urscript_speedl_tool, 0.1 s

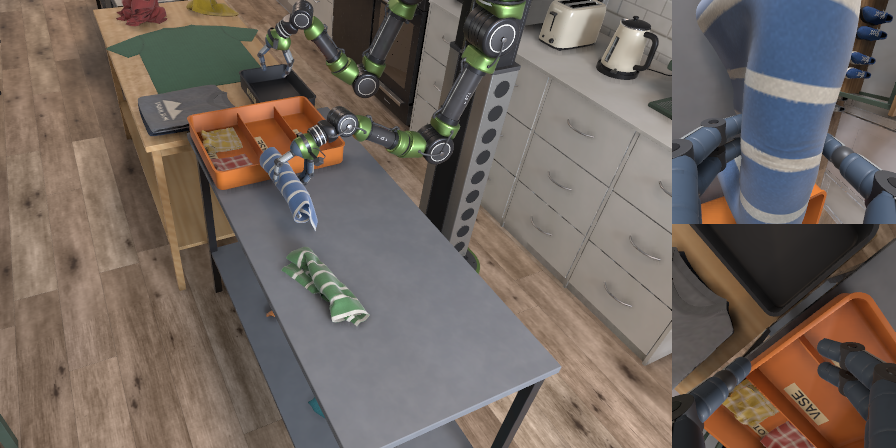R -177 891 1874, -14 99 3, 98 14 -17, 59, tips 0 -38 145, 12 38 147, -12 38 146. L -93 960 1296, -45 86 -24, -76 -51 -41, 61, tips 0 38 145, 12 -39 147, -12 -41 147. Base. Camera 1083, 4 65 76, 100 -5 0

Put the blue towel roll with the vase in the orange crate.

speedl(in_tool([0.000, 0.000, 0.000, 0.00, 0.00, 0.00]), a=5) # right
rq_move(135) # right
set_thumb([0.000, 0.000, 0.000]) # right
set_index([0.000, 0.000, 0.000]) # right
set_middle([0.000, 0.000, 0.000]) # right
speedl(in_tool([-0.016, 0.024, -0.081, 0.00, 0.00, 0.00]), a=5) # left
rq_move(162) # left
set_thumb([0.000, 0.000, 0.000]) # left
set_index([0.000, 0.000, 0.000]) # left
set_middle([0.000, 0.000, 0.000]) # left
set_base([0.000, 0.000, 0.00])
